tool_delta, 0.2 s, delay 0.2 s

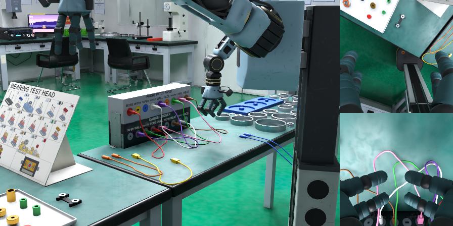R 173 430 1684, 0 100 -1, -65 -1 -76, 21, tips 19 -19 109, 19 18 109, -19 19 109, -19 -18 109. L -237 95 1094, 0 100 0, 20 0 98, 112, tips 19 66 131, 19 -66 131, -19 -66 131, -19 66 131. Base. Camera 538, 0 24 97, 100 0 0

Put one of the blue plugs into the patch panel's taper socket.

R557402542500500500499t500499501i500500500m500500500r500500500 L500500500 B500500500
